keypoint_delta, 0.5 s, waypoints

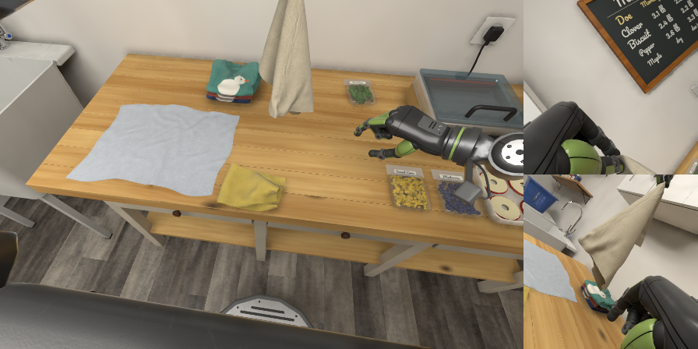R 223 396 343, -43 82 37, -63 -57 54, 25, tips 15 19 124, 15 74 125, 6 44 74, -10 40 66, -22 39 59. L 37 122 447, 39 79 48, -47 62 -63, 0, tips 15 -42 126, 16 -56 127, 7 -45 63, -10 -43 56, -22 -41 51. Base. Head 8 56. Camera 1427, 0 83 55, 100 0 0

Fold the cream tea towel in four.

R501500507484497486493503485t500500500i500500500m500499501r500500500l500500500 L493500501509502490513502487t502478492i504525490m500500501r500500500l500500501 B500500500 E499500
